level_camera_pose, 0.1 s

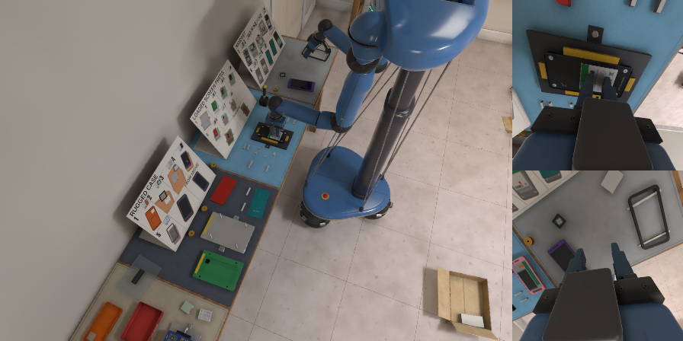R 242 1374 1611, -27 93 24, 65 -1 76, 50. L 41 1482 1136, 0 100 0, 93 0 -38, 20. Base. Camera 1518, -3 85 52, 100 4 0
R561843653473593524565499576050 L510870534500600500593500462020 B500500500

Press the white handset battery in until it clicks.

L510867532497600501593503462020
